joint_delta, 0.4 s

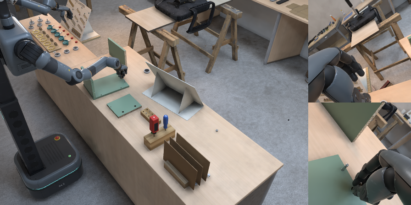R joints 35 15 -35 57 29 -43 7, 683 -112 45, -1 0 -100, 92 40 -1, 0, tips 17 41 123, 24 54 125, 6 52 124, -14 43 56. L joints 57 109 -78 124 47 -40 75, 555 422 338, 11 3 -99, -96 -26 -11, 36, tips 17 -21 124, 26 -73 125, 6 -73 124, -15 -74 121. Torso joints 756. Base. Camera -251 -1741 1466, 45 59 -67, 80 -61 1

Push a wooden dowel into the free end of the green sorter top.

R503497499496499501501500t500505499i500496499m500499499r500500500 L500501500500500500500500 B500500500
